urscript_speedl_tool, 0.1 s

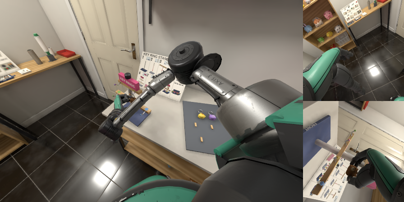R -93 392 381, 63 26 73, -76 2 65, 31, tips 13 23 124, 23 69 125, 6 69 125, -10 42 58, -22 41 52. L -516 102 -69, 11 98 17, 86 -1 -50, 96, tips 15 12 123, 21 -106 124, 4 -106 125, -13 -107 122, -28 -104 102. Base. Head -25 43. Camera 1379, 2 71 70, 100 -2 0

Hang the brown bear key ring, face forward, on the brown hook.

speedl(in_tool([0.000, 0.000, 0.000, 0.00, 0.00, 0.00]), a=5) # right
rq_move(213) # right
set_thumb([0.002, -0.008, 0.009]) # right
set_index([0.000, 0.000, 0.000]) # right
set_middle([0.000, 0.000, 0.000]) # right
set_ring([0.000, 0.000, 0.000]) # right
set_little([0.000, 0.000, 0.000]) # right
speedl(in_tool([0.000, 0.000, 0.000, 0.00, 0.00, 0.00]), a=5) # left
rq_move(0) # left
set_thumb([0.000, 0.000, 0.000]) # left
set_index([0.000, 0.000, 0.000]) # left
set_middle([0.000, 0.000, 0.000]) # left
set_ring([0.000, 0.000, 0.000]) # left
set_little([0.000, 0.000, 0.000]) # left
set_base([0.000, 0.000, 0.00])
set_head([0.00, 0.00])
